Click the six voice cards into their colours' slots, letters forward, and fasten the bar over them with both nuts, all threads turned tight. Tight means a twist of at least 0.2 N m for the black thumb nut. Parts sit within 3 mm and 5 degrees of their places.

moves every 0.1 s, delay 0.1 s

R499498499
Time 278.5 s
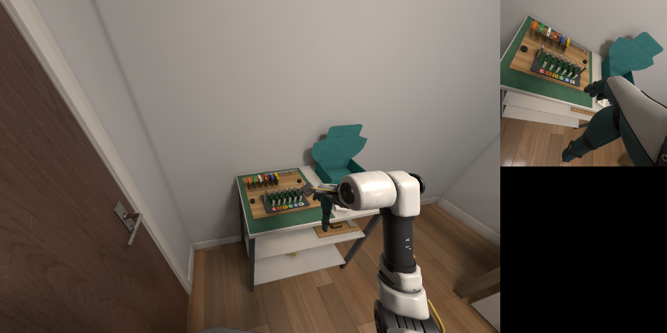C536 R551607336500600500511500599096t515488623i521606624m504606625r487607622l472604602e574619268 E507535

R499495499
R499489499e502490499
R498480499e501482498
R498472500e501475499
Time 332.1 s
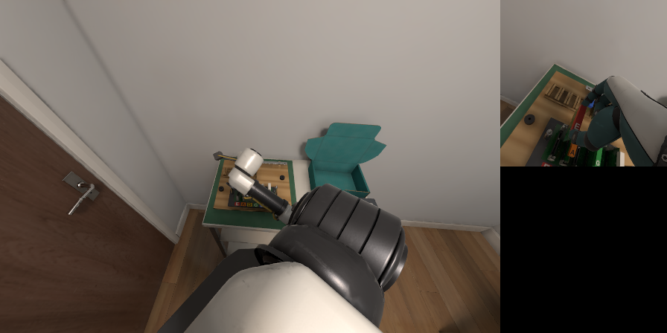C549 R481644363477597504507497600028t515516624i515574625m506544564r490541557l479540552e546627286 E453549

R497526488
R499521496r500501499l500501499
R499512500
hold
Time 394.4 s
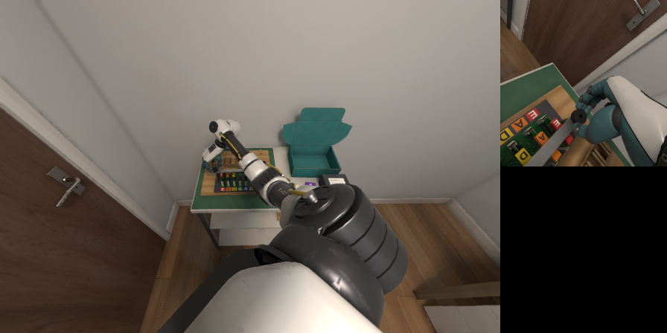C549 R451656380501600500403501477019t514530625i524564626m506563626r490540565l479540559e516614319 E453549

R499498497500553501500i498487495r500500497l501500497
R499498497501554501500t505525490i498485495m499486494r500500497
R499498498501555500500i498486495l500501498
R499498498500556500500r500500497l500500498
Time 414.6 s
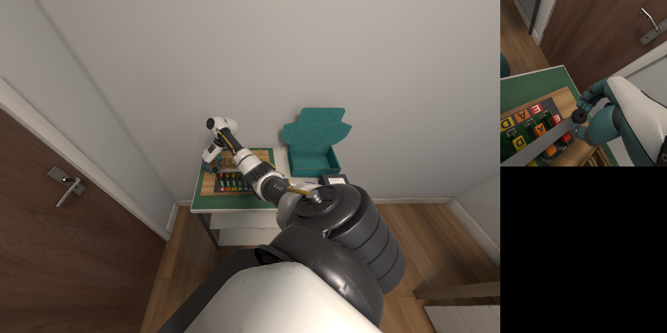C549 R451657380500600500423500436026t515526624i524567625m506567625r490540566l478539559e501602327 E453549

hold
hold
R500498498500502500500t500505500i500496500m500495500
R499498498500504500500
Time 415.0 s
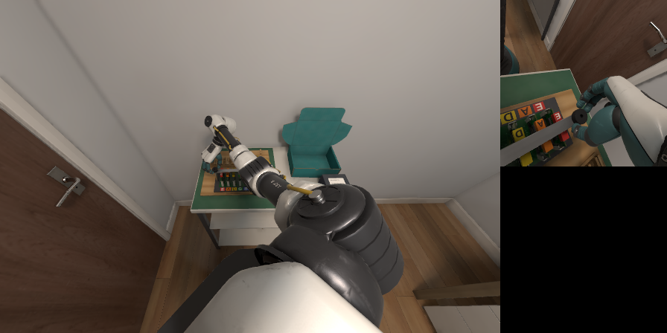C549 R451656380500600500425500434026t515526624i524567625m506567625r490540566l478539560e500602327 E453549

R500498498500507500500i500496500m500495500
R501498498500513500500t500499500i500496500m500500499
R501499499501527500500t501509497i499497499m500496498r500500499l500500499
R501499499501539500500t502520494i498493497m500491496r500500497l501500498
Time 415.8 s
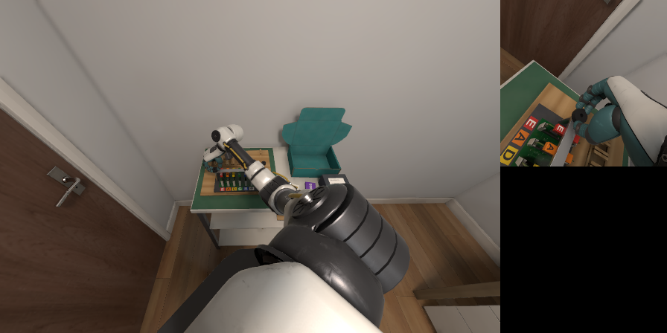C549 R451657380501600500400501508017t514531624i524564625m505563625r490540562l479540556e519619314 E453549

R499498498501546500500r500500497l500500498
R499498498501546500500r500500497l500500498
R499498499500541500500
R499498499500537500500t505523491r500501498l500501498
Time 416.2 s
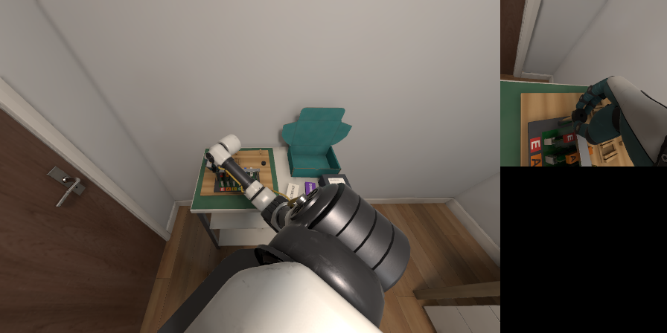C549 R451657380500600500426500567017t514531624i523564625m506563625r490540559l479540553e515626301 E453549

R500498499501535500500
R500498499501534499500
R499497499500534499500i498487496r499501499l500501499
R499497499500535499500
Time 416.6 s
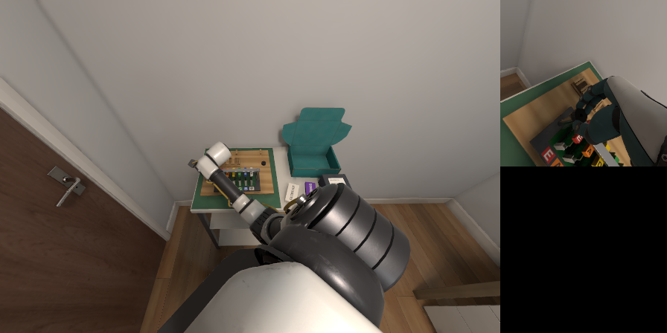C549 R451657380500600500468500595017t515531624i523564625m506562625r490541557l478541552e505627294 E453549

R499498499500534499500
R500498499500534500500t503523492m500489496r500502499
R500497499500534500500
R500497499500534499500
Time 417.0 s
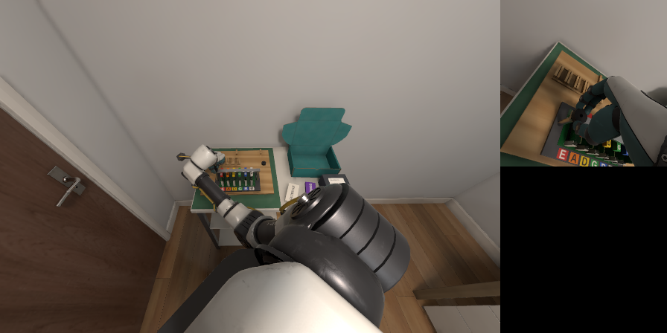C549 R451657380500600500518500598017t514531624i523563625m506562625r490543556l478541551e494624294 E453549

R500498499500534499500
R501498499500535500500
R501498498500534500500t508524491i499490496
R501498498500534500500
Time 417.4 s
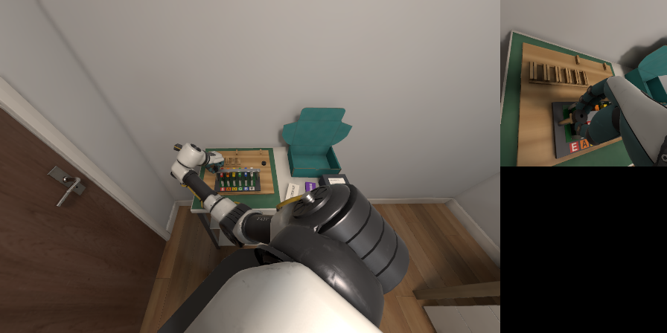C549 R451657380500600500557500582017t511530624i523562625m507563625r490543556l478541551e487619297 E453549

R501498498500535500500t511524491m499487494
R501497498500534500500
R502497498500525500500
R502497497500517500500t513524491i497492497m498485493
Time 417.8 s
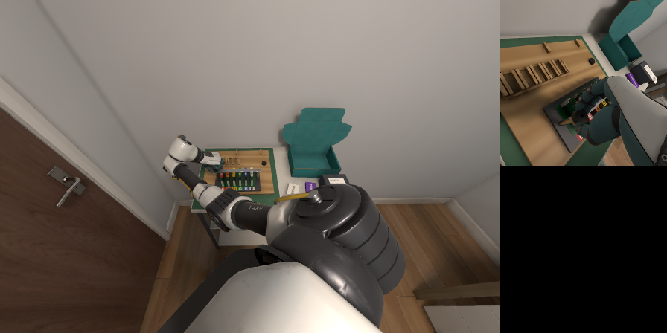C549 R451657380500600500591500541017t511531624i525560624m507565626r490543556l478541551e477607306 E453549

R502497497500513500500
R502497498500512500500
R502497498500512500500
R501497498500511500500t514523491
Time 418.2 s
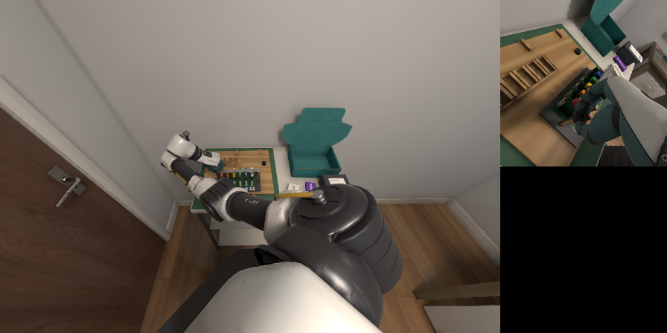C549 R451657380501600500597499526016t511532623i524560624m505564625r490543556l478541551e475603308 E453549

R501497498500508501500
hold
hold
R501498498500500500500
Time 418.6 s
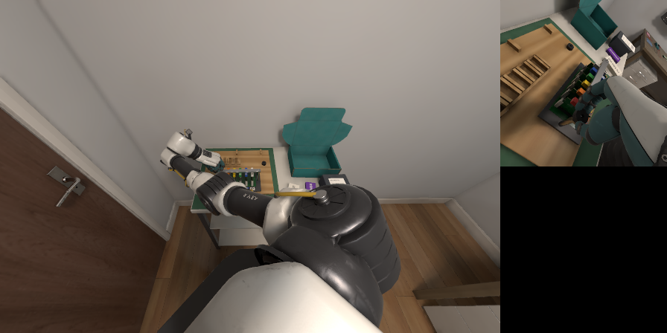C549 R451657380500600500599500516016t512532623i524560624m505564625r490543556l478541551e473600310 E453549

hold
Rt515523491i497491497
hold
hold
R500498498500493501500t509516495i498494498m501490496
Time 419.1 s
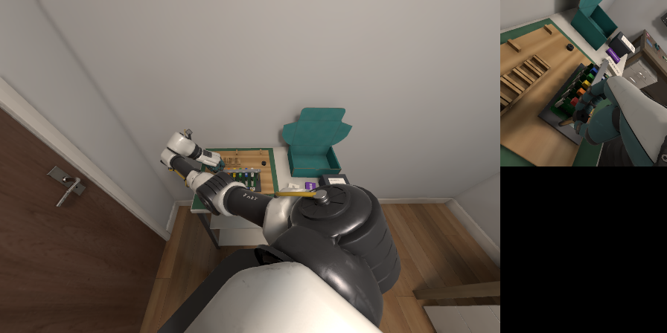C549 R451657380501600500599499516016t513532623i524561624m505564625r490543556l478541551e473600311 E453549

R500498498500487501500t502504499i500499499m500498499
R500497498500487501500t499499500i500501500m500501500
R500496498500490500500t499497500i500503500m500503500
R500491499500494500500t499493500i500506500m500506500r500499501l500500501
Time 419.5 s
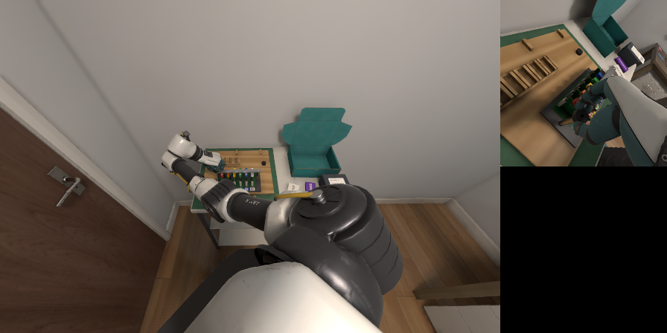C549 R451656380500600500594500533021t514529624i524563625m505566626r490543556l478541551e476606307 E453549

R500486499501497502500t500489500i500512500m501510499r500498503l500500503
R503484499505498507500t501492501i500509501m501507500r500497504l500499503
R506485499509497513500i499505501m501503500r500499506l501498505
R512487501509494514500t501499500r500499504l500499503
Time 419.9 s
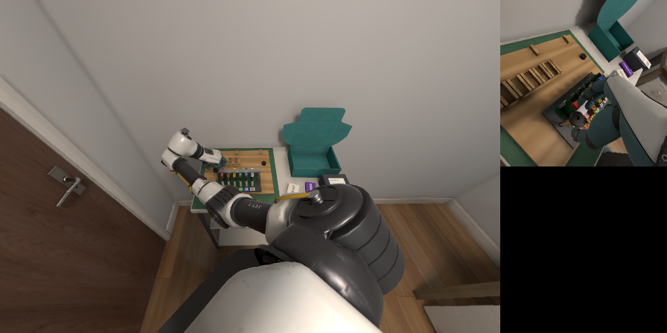C549 R452651381490599506592507538040t514519625i524574625m506575625r490540561l478540555e481612303 E453549

R517488504508491512500l500500503
R522492509506486509500r500500502l500500502
R526496512505481506500r500500502
R528498513504477502500r500500502
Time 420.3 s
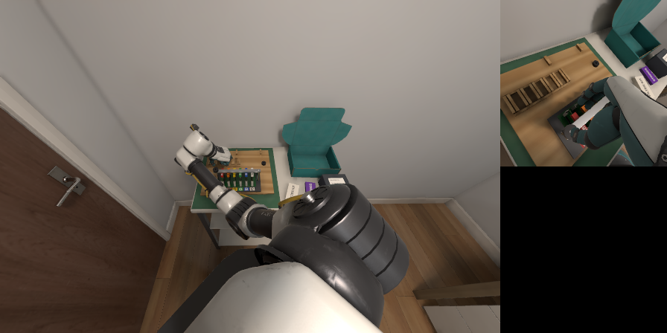C549 R460648385474596511581515556040t514519624i523574625m506575625r490540564l478540558e496621302 E453549

R528498513503475500500r500500502l501500501
R527497513503474498500
R526497512503473496500
R523498511503473495500l500499501
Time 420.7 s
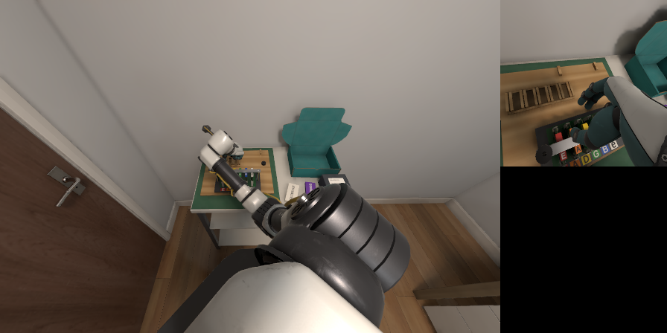C549 R471648391473596505555511583040t514519624i523574625m506575625r490540566l479540559e516624305 E453549

R522498511503474494500
R522498511503474493500
R522498511503474492500
R521498510502475492500
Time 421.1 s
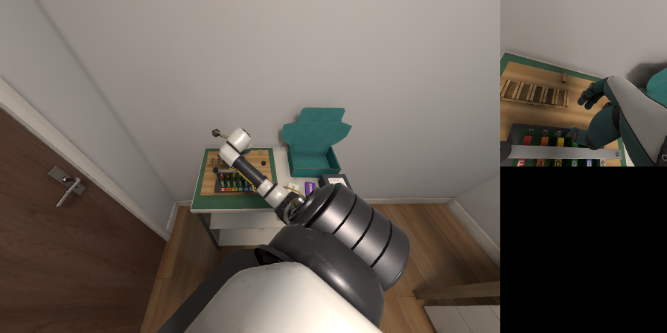C549 R481648396482598500520503598040t514519624i523574625m506575625r490540566l478539560e533621309 E453549

R521498510502476492500
R522498511502475492500
R523498511503475492500
R523498511503476492500
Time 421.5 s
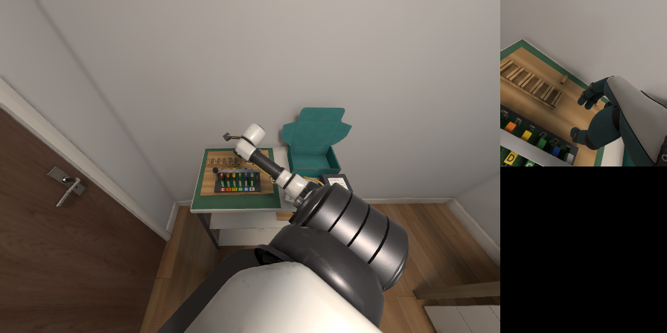C549 R491648401495600499483500599040t514519624i523574625m506575625r490540566l478539560e548613314 E453549

R524499512502477492500
R528501514502477492500
R532503516502477492500
R534513516501481496500
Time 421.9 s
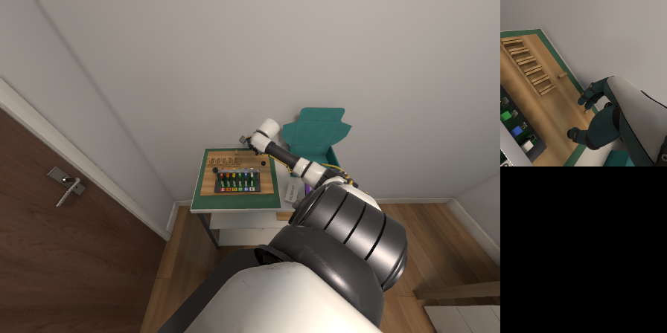C549 R501649406505600502455501589040t514519624i523574625m506575625r490540566l478539560e557604318 E453549

R534524516500485500500
R525534512499493504500
R515539507498499507500
R505537502498501506500
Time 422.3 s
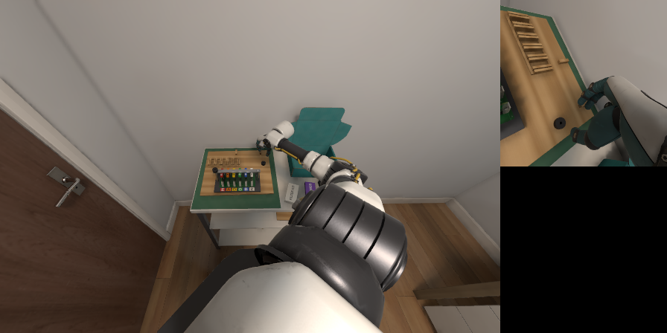C549 R513662412501600501440500580040t514519624i523574625m506575625r490540566l478539560e560600320 E453549

R501529499
R498515498500500500500
R499504498
hold
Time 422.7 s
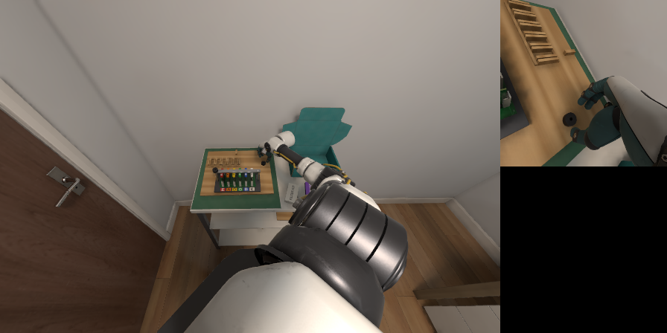C549 R514671413499600500441499580040t514519624i523574625m506575625r490540566l478539560e555604319 E453549

hold
R498505499t501503500i500497500m500497500
R497512499500500499500t501506499m500497499r500500499l500500499
R497516499t500502500i500498500m500498500r499500500
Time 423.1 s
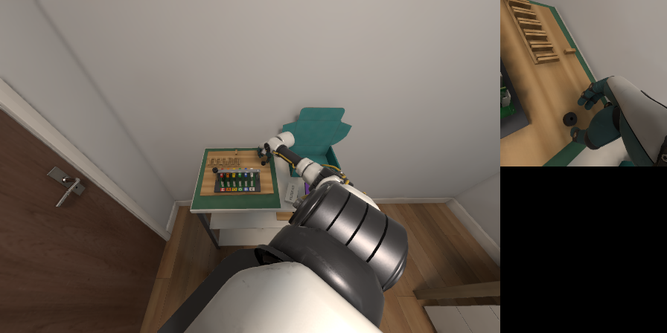C549 R513674413500600500441500580035t515522624i523572625m506572625r490540566l478539560e553606319 E453549

R498516500t501508499i500496499m500496499r500500499
R499514499t500498501i500499500m500501501r500500501l501500500
R500510498i500501500m500501500
R500505498t499496501
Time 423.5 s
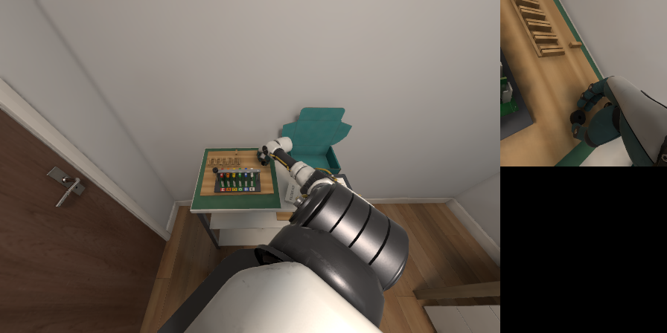C549 R513680413500600500441500580033t515523624i523570625m506572625r490540566l479539559e548608319 E453549

Rt500499500
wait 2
Rt500505500i500496500m500496500
R500499499
R500498499t500505500i500496500m500496500
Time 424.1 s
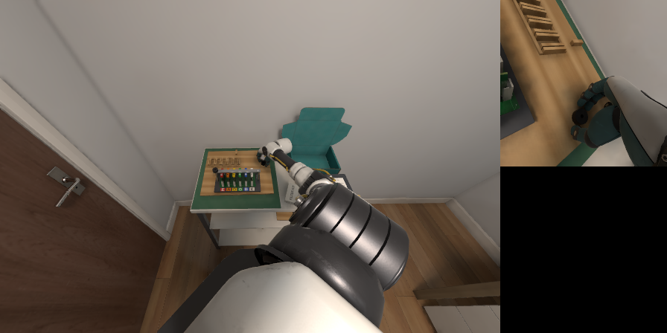C549 R513681413500600500441500580030t515525624i523569625m506570625r490540566l479539559e547609319 E453549

Rt500505500i500496500m500496500
Rt500505500i500496500m500496500
R499499499t500504500i500496500m500496500
Rt500500499i500495500m500499500
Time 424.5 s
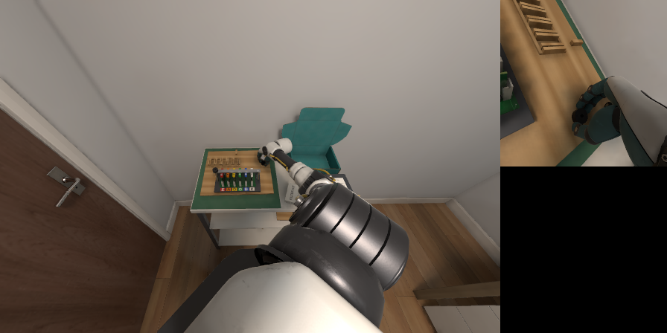C549 R513681413500600500441500580021t515529625i524564625m506565625r490540566l479539559e547609320 E453549

R499496498t500500499i500495500m500501500
R499485498t500508498i500498499m500498499r500500499
R500471499500498499500t501515497i499497499m500495499r500500497l500500498
R499459499501487494500t501511498i499499499m500497499l501500497
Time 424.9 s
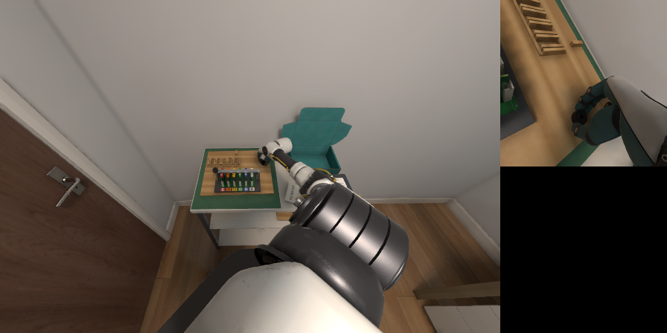C549 R513677413500600500440500580020t515529624i524563626m506565625r490540566l479539559e551607319 E453549

R498453498501475489500i499496499m500495499r500500497
R496454495500467488500t501510498i499494498m500494498r500500497l501501497
R495458492498464489500t501512496i499493497m500493497r500500497
R494464487496462491500t501514496i499492498m500493497r500500497l500500498
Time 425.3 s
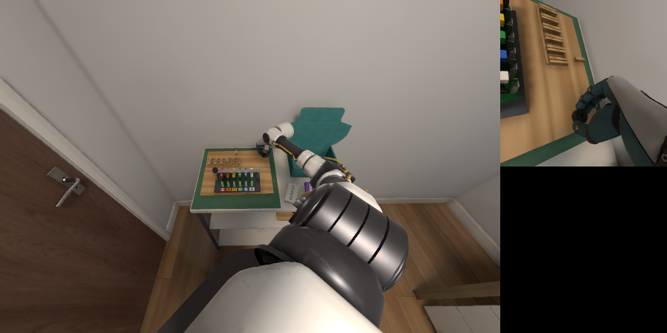C549 R513660412514599504416510553018t515531624i524563625m506565625r490540562l479539555e555598325 E453549

R493471481495461493500t502516495i499492498m500492497r500500497l500500498
R491479475494461497500t502517495l500500498
R490486470493461500500r500501498l500501498
R490492467492461504500r500501498
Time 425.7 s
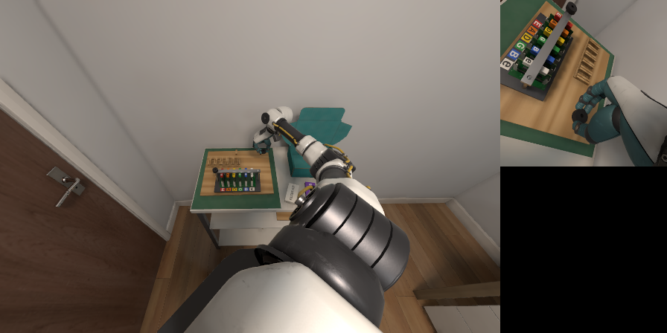C549 R510649404519598507402519500018t516531624i524563625m506564625r490540559l479540553e554593329 E453549

R490496466490461507500
R490498465491463509500
R489499465492465510500r499501499l500501499
R490501469494474508500
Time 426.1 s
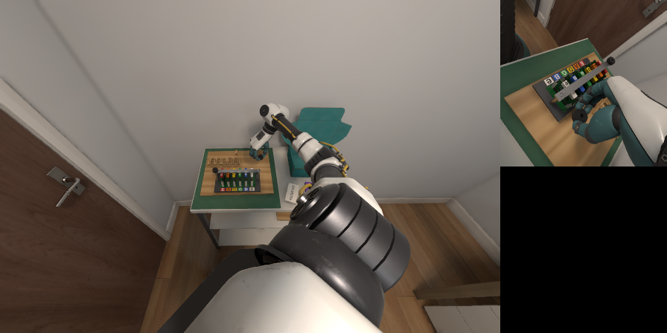C549 R506648390507600504416508447018t516531624i524563625m506564625r490541557l479541552e550595330 E453549

R491503475497485505500
R496502485499493502500t501514496i499493498m500493497r500502499
R499499494t501511497i499495498m500494498
hold
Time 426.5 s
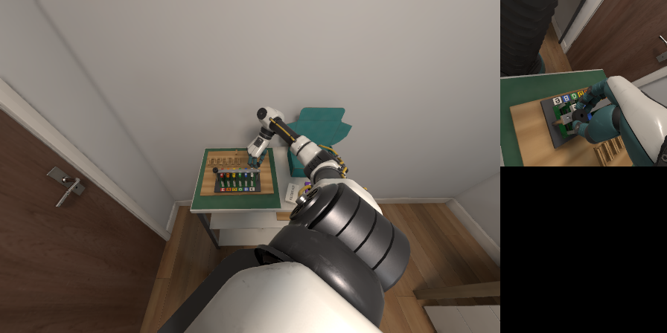C549 R503649382500600501428501431018t516531624i524563625m506564625r490542556l478541551e551596329 E453549

hold
hold
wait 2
R499499498
hold
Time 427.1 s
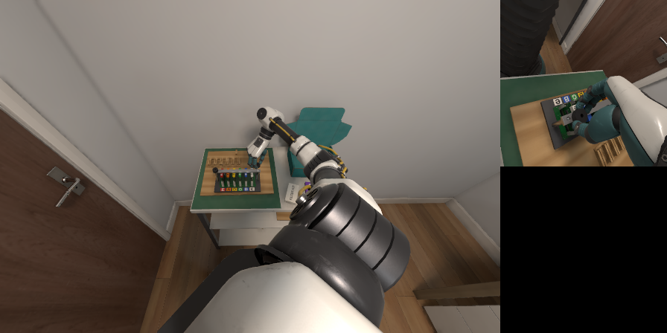C549 R503649382500600500428500430018t516531624i524563625m506564625r490543556l478541551e550596329 E453549

hold
hold
R501498499
R503499498
R503500497
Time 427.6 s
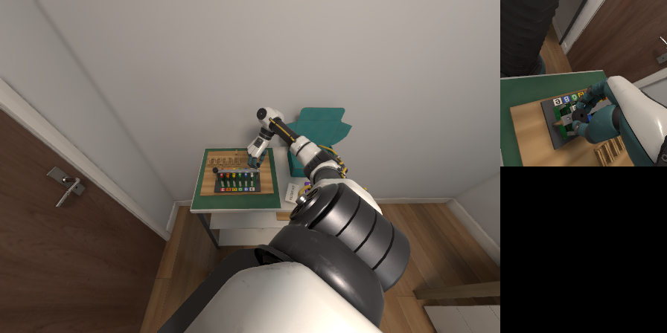C549 R504650382500600500428500430018t516531624i524563625m506564625r490543556l478541551e551596329 E453549

R502502498
R500503499
R499503499
R499503498
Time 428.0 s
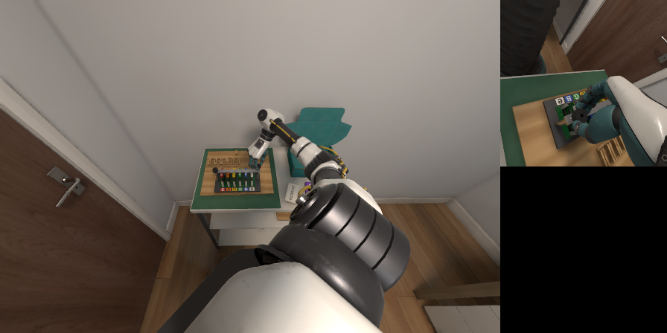C549 R504651382500600500428500430018t516531624i524563625m506564625r490543556l478541551e551596329 E453549

R500504498
R500504499
R500504499
R499503499
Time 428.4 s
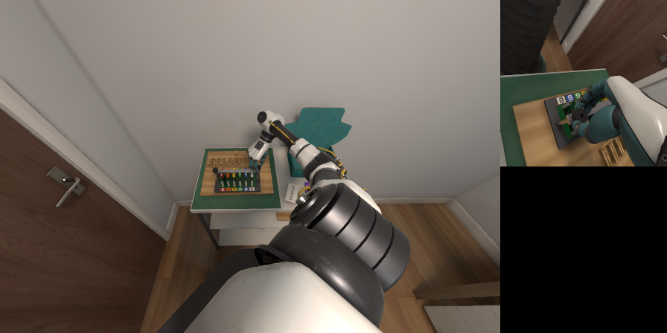C549 R504653382500600500428500430018t516531624i524563625m506564625r490543556l478541551e550597328 E453549

R499504498
R500504499
R500504499
R499502499
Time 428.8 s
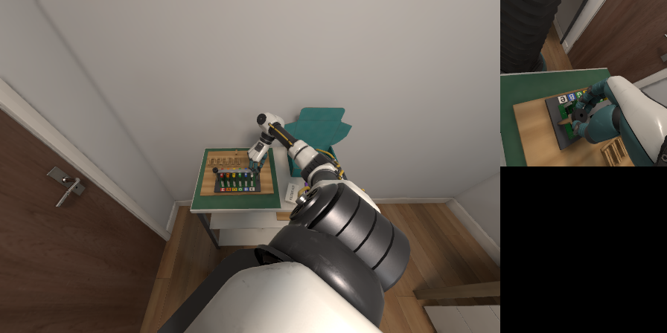C549 R504656382500600500428500430018t516531624i524563625m506564625r490543556l478541551e548599328 E453549

R500498499t500514496i499493498m499493497
hold
Rm500493497
hold
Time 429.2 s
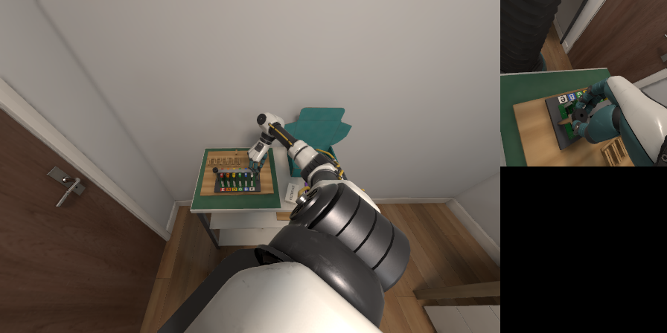C549 R504656381500600500428500430018t516531624i524563625m506564624r490543556l478541551e548599328 E453549

hold
hold
R499499498499509500500t500516495i498492498m500492497
R498500498499519500500t500520493i498490497m500490496
R499500498500530500500t501522493i498490497m499489496
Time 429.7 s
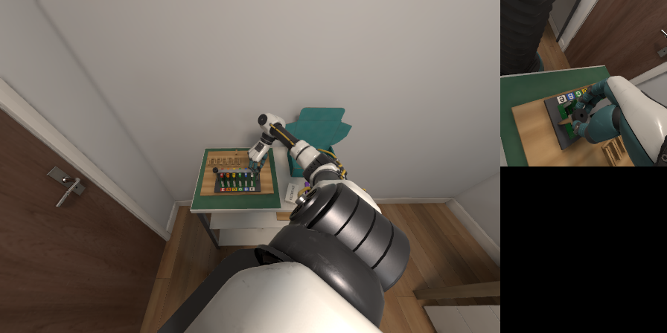C549 R504656381500600499420500440017t516531624i524562625m506564624r490543556l478541551e553597327 E453549

R499500499501539500500t502524491i498489496m499488495
R499500499501542500500
R499500499500541500500t502524491
R499500499500538500500i498489496
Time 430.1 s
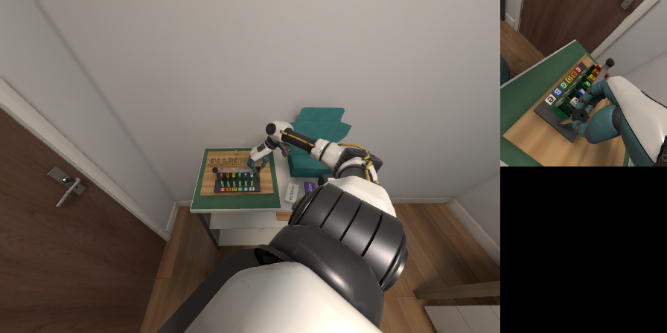C549 R504656382501600500400501493017t515531624i524562625m506564624r490543556l478541551e571584324 E453549

R499500499500532500500
R499500499500525500500
R499500500500522500500
R499500500501521500500
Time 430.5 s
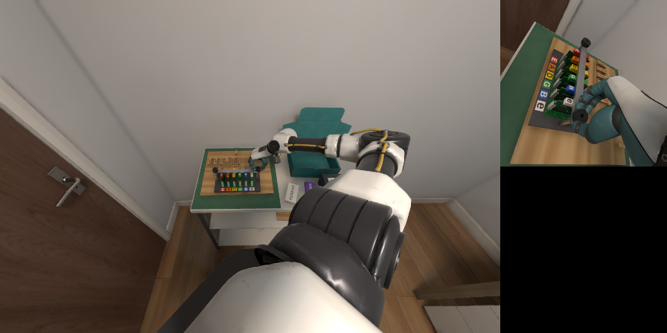C549 R504656382501600499406501533017t515531624i524562625m506563624r490543556l478541551e577571325 E453549

R499500499501521500500
R499500499500521500500
R499500499500522500500
R499499499500523500500
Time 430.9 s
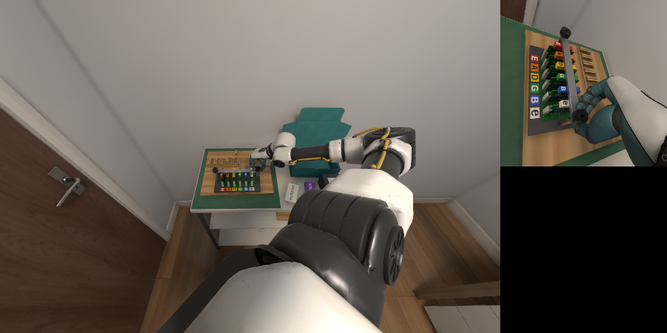C549 R504656381500600499420501560017t515531624i524562624m506563624r490543556l478541551e579571322 E453549

R499499499501523500500
R499500500501530499500
R499499500500541499500
R500499500500549500500
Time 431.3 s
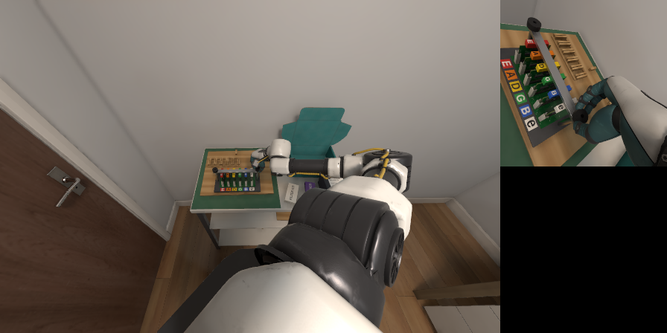C549 R504656381500600499453501588017t514531624i524562625m505563624r490543556l478541551e578589313 E453549

R500500500501551500500
R500499500501552499500
R499499500500551499500
R500499500499551499500t504525491
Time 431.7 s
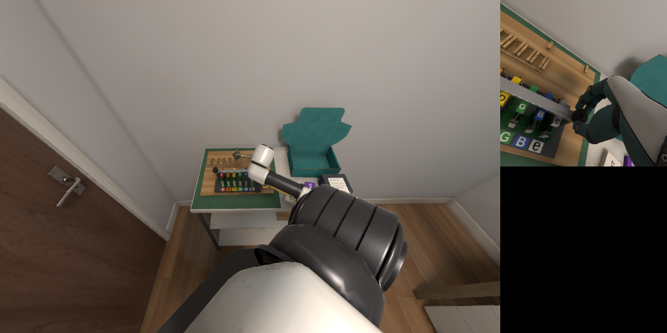C549 R504656382499600500517500599017t515531624i524562625m506563624r490543556l478541551e563613302 E453549

R500499500500551499500
R500499500500551498500
R500499500500551498500
R500499499500538499500
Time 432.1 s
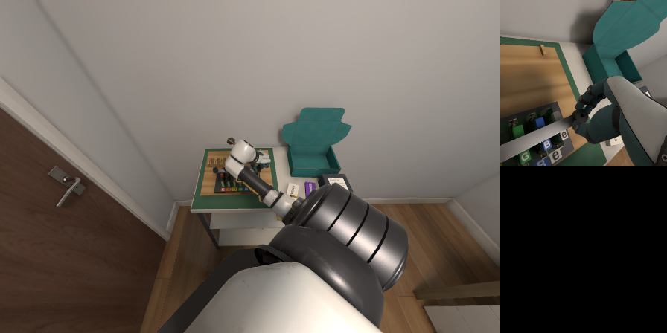C549 R504656382500600500579500561017t515531624i524562625m505563624r490543556l478541551e535624302 E453549

R500499499500517499500
R501499499500504500500
hold
Rt503523492m500489496
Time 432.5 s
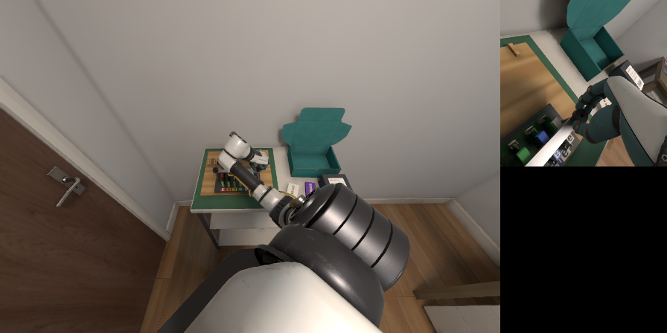C549 R504656381500600500592500539017t515531624i524562625m505563624r490543556l478541551e525624306 E453549

R500498499500494500500t501511497i499495499m500495499
R501497499500486500500t499500500i500501500m500501500
R501497499500473500500t500498500i500502500m500502500
R501498499500458500500t499497500i500503500m500503500
